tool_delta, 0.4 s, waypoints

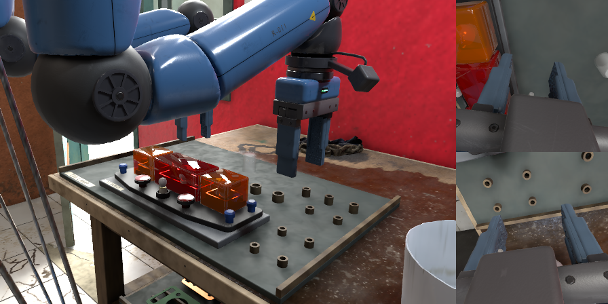R 114 181 538, 0 100 0, 69 0 73, 65. L -66 207 783, 0 100 0, 85 0 52, 45. Base. Camera 320, 1 30 95, 100 -3 0

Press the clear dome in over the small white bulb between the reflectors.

R500500500500500500500 L486623519500500544500 B500500500
